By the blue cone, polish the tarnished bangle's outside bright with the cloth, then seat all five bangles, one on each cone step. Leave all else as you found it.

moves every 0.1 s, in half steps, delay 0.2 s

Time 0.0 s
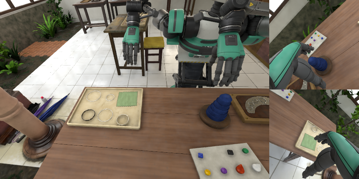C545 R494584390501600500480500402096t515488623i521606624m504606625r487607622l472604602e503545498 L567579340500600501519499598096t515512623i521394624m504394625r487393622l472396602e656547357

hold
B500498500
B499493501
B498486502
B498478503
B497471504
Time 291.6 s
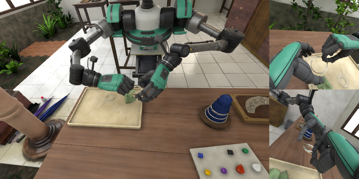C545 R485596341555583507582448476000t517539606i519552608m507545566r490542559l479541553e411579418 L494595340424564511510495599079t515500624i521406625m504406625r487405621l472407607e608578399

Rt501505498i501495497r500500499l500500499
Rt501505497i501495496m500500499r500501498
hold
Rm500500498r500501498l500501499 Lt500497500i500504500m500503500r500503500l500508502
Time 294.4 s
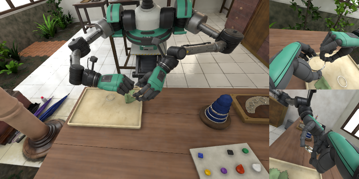C545 R485596341555583507582448476000t518539606i519552608m507545564r490543557l478542552e410578418 L493597341423564511510496599050t515484624i521421625m504417626r488424622l472422609e608578398

Lt500498500i500501500
Lt500497500
Lt501492499i499503500m500506499
Lt501491499
Lt501491499i500504500m500507499r500501500l501501500
Lt500492499
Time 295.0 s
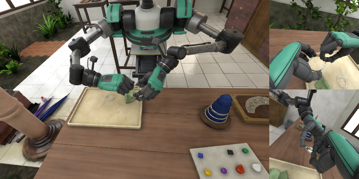C545 R486596341555583507582448476000t518539606i519552608m507545564r490543557l478542552e410578418 L493597341423564510510496599050t515485624i521422626m504417626r488425622l472423609e608578398

Lt500493499i500503499m501506499r500501500l500501500
Lt500494499
Lt500496500i500502500m500504500
Lt500498500i500501500m500501500
Rt500505498i502494496m500501499l500500499 Lt500501500i500500501m500499500r500499500l501499500
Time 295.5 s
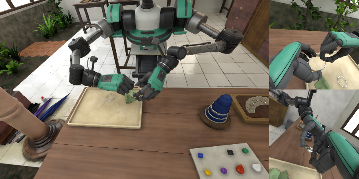C545 R486596341555583507582448476000t518539606i519552608m507545564r490543557l478542552e410578418 L493597341423564510510496599050t515485624i521422625m504418626r488426622l472424609e608578398

Li500498500m500499500r500498500l501498500
Lt500502500i500497500m500498500r500497500l500497500
R500498502 Lt500502500i500497500m500497500r500497500l500497500
Lt500505500i500493500m500495500r500493500l500492500
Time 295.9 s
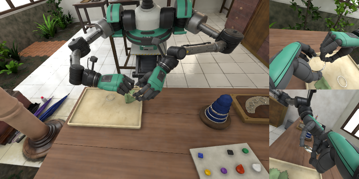C545 R486596341555583507582448476000t519538607i522552608m507546563r490543556l478542551e410578418 L493597341423563511510496599053t515487624i521421626m503416626r488425622l473423609e608578398

Rt499503499i498495496l501500500 Lt500511500i500489500m500490500r500485500l501489500
Rt499502499i498497497m500499501r500500501l501500501 Lt500514499i500488499m500490499r500484500l500489499
Rm500499503r500499502l501499502 Lm501495499
Rr500499502l501499503 Lt500503500i500497500m501500499l499495498
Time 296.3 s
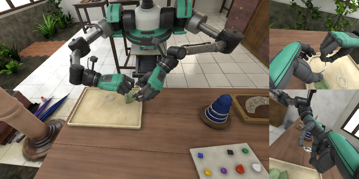C545 R486596341555583507582448476000t518538607i521551608m507546563r490543556l478542551e410578418 L493597341423564511510496599072t515496624i521411626m503408626r488413622l473412609e608578398

Ri500498499m500499503r500499502 Lt500498501
Rt500503498 Lm500501500l500497499
Rt500504498i500498499 Lt500498500
Ri500497499m500500499r499500499l500500499
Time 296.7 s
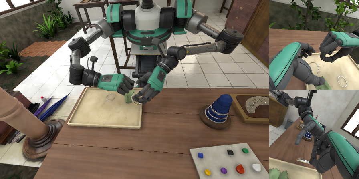C545 R486596341555583507582448476000t518538606i520550607m507544567r490542559l479540554e410578418 L493597341423564511510496599081t515502624i521406626m504406625r488406622l472408608e608578398

Rt500504498m500501498r499501498l500501498
Rt501505498i501496498m500500497r500501498
Ri501496498m500501498r500501498
Rm500501498r500501498l500501498
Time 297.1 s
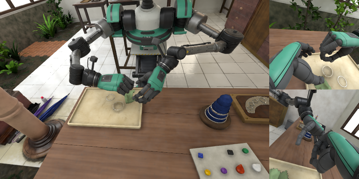C545 R486596341555583507582448476000t517539606i520550607m507544565r490542558l478541552e410578418 L493597341423564511510496599079t515500624i521406626m504406625r488406622l472405607e608578398

R498500500t500503499i499498499l500501499 L502498500
R492500503t500499499i499502500m500499502r500499502l500500501 L510490499500500498500
R484500504t500494501i499509501m500500506r500499503l501499503 L518480498500500496500
R480506504499502506500t500492500i498512500m499499510r500498508l501497507 L524470500499500492500
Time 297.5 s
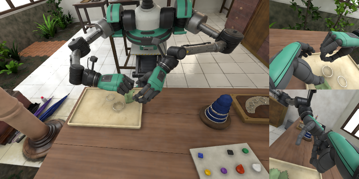C545 R485596342555583507582448476000t517539606i519551607m507545564r490543557l478542551e410578419 L494596340424564511510495599079t515500624i521406626m504406625r488406622l472405607e608577398

R478518504500504516500m499499508r500498507 L524466500498500484500
R469530507499506528500 L516462500496500476500
R457542510498508536500r500500502l500500502 L506464503495502470500
R445554514496510545500r500500502 L499466506495502468500
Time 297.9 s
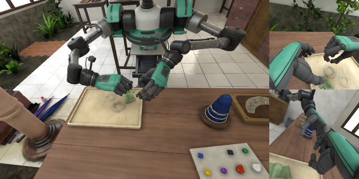C545 R481599342549587506585454474006t517532606i518562607m506543573r490541564l479539558e407577421 L498590340429570510509496599079t515500624i521406626m504406625r488406622l472405607e609572398

R441562514497510549500r500500501e474472521 L494468505495502466500
R445562512497510547500e480474518 L496470504495502468500
R453560509498510538500 L496474504495502472500
R463550508499506526500 L498480502496500480500
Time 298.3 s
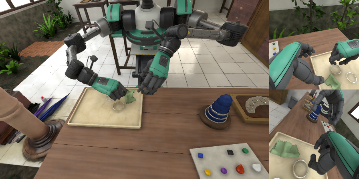C545 R469611345519598501593482469007t517531606i518563607m506543574r490540566l478539559e402572425 L498584341447584508510497599079t515500624i521406626m504406625r488406622l472405607e603564393

R473542507500504518500 L498490502499500486500
R484530504499502510500
R492518503
R498506500500500502500
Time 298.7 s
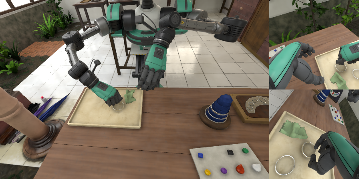C545 R461621346502600500594498465007t517531606i518563607m506543574r490540566l478539559e401572427 L499581341458591507510497599079t515500624i521406626m504406625r488406622l472405607e599560392

R500500500 L500498502
hold
hold
R500506502
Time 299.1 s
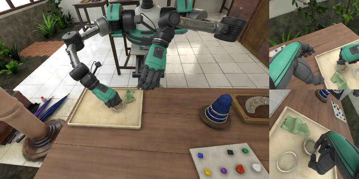C545 R460623346500600500594500465007t517531606i518563607m506543574r490540566l478539559e401572427 L499581342458591507510497599079t515500624i521406626m504406625r488406622l472405607e599560392

R500514502
R500520502
R502522500
R502522500
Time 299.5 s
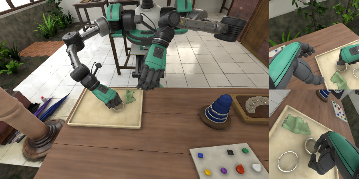C545 R460626346500600500594500465007t517531606i518563607m506543574r490540566l478539559e401573427 L499581342458591507510497599079t515500624i521406626m504406625r488406622l472405607e599560392

R500520500
R500514500
R500510500
hold
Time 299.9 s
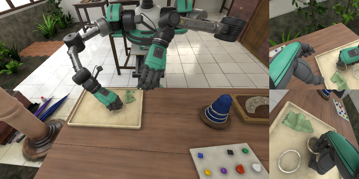C545 R460630346500600500594500465007t517531606i518563607m506543574r490540566l478539559e401575427 L499581341458591507510497599079t515500624i521406626m504406625r488406622l472405607e599560392

Rt500501500
Rt500503499i500498500m500500499r500500499
Rt501505498i501496499m500500497r500500497l501500497
hold
Rm500500497r500500497
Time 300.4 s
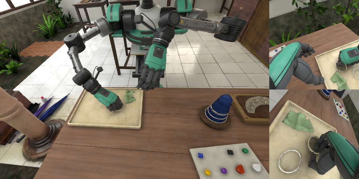C545 R460630346501600500594499465005t517533606i518562607m506543573r490540565l479539559e401575427 L499581342458591507510497599079t515500624i521406626m504406625r488406622l472405607e599560392

R500500500t500502500i500498500m500500497r500500497l501500498
Rm500500497r500500497l501500498
Rt500502500i500498500m500500497r500500497l500500498
Ri500498500m500500497r500500497l500500498
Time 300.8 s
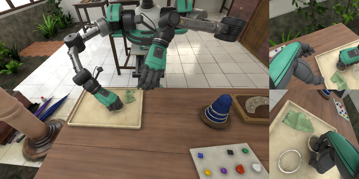C545 R460630346501600500594499465000t518537605i519558606m506543569r490540561l479539555e402575427 L499581342458591507510497599079t515500624i521406626m504406625r488406622l472405607e599560392

Rt500502500i500498500m500500497l500500498
Ri500498500m500500497r500501498l500501498
Rt500502499m500501498
R500500502t500502499i500498500m500501498r500501498
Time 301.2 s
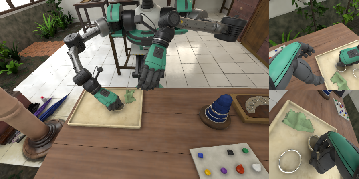C545 R460630346501600500594500465000t518539605i519556606m506543565r490540558l479539553e402575427 L499581342458591507510497599079t515500624i521406626m504406625r488406622l472405607e599560392

R500502502m500501499r499501499l500501499
Rt500502500
R498502502i500498500r500501499l500501499
Rr500502499
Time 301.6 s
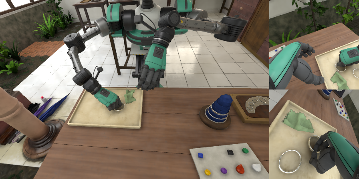C545 R460630346501600500594499465000t518539605i519556606m506545563r490542557l478541551e401575427 L499581342458591507510497599079t515500624i521406626m504406625r488406622l472405607e599560392

Rt500503499
Ri500497499
hold
R500500500
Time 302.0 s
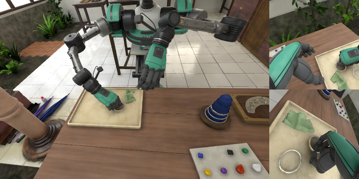C545 R460630346501600500594499465000t518540605i519556606m506545563r490543556l478542551e401575427 L499581342458591507510497599079t515500624i521406626m504406625r488406622l472405607e599560392

R500496500
R500492500
R500480500
R500468502
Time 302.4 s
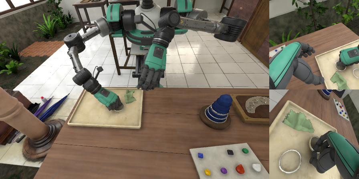C545 R460630346500600500594500465000t518540605i519555607m506545563r490543556l478542551e401575427 L499581341458591507510497599079t515500624i521406626m504406625r488406622l472405607e599560392

R500462502
R500466500
R500478500i501497499
hold
